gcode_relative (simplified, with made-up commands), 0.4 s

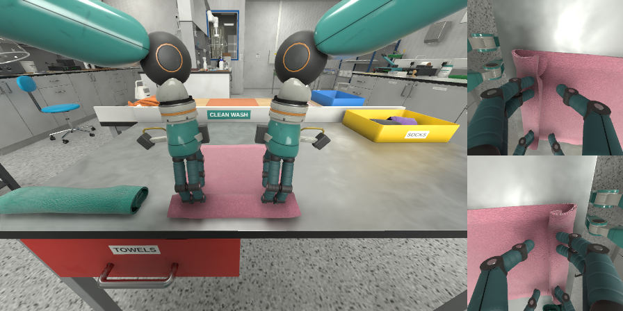R 460 -74 832, -7 10 -99, -100 0 7, 34, tips 0 -26 145, 12 25 147, -12 25 146. L 462 75 832, -7 -11 -99, 100 0 -7, 34, tips 0 26 145, 12 -25 146, -12 -25 147. Base. Head 0 30. Camera 198 0 1064, 87 0 -50, 0 -100 0

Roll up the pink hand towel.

T1 G91 G1 X-1.8 Y0.1 Z19.0 A0.0 B-6.6 C0.0 S34.3
T2 G91 G1 X-2.4 Y0.3 Z19.9 A0.1 B-6.1 C0.1 S34.5
